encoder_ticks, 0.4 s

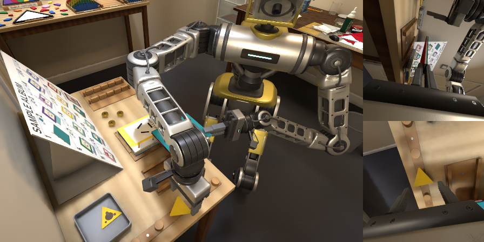R joints 93 20 -94 66 -86 88 -100, 550 -110 59, 0 0 -100, -55 -83 0, 71. L joints 18 26 -73 129 -34 -32 146, 314 -106 69, 59 -81 0, 0 0 100, 7. Torso joints 288. Base. Camera 796 -59 582, -69 -19 -70, -30 95 4
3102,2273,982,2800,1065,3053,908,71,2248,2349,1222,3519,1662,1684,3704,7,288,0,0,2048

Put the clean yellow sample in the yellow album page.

3073,2272,970,2801,1048,3022,910,71,2247,2348,1223,3519,1660,1686,3705,0,288,0,0,2048
